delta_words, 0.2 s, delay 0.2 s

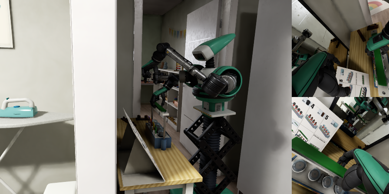R 93 312 1366, 0 100 1, -98 0 -17, 32, tips 14 23 124, 23 70 125, 6 71 125, -11 43 56, -22 42 51. L 31 125 1206, 0 100 0, 69 0 -72, 48, tips 15 -4 124, 15 -90 125, 6 -44 74, -10 -41 66, -22 -40 60. Base. Camera 549, 0 18 98, 100 -3 0

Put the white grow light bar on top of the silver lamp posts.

R away 1 tipaway 0 open 5t500497500i500503500m500503500r500500500l501500500 L left 1 close 1t500500500i500500500m500500500r500500500l500500500 B500500500
